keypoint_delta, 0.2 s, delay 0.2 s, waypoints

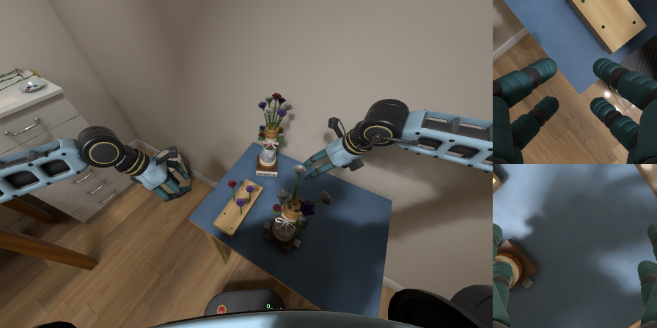R 239 429 342, -10 95 29, 94 0 33, 112, tips 18 -65 131, 19 65 131, -19 64 131, -19 -65 131. L -190 450 285, 43 89 16, 33 1 -94, 27, tips 19 22 131, 19 -22 131, -19 -22 132, -19 22 131. Base. Camera 650, 0 78 63, 100 0 0

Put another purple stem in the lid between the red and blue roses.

R501500499t500500500i500501500m500501500r500500500 L551533465548463547527462547t500499500i500500500m500501499r500500500 B500500500
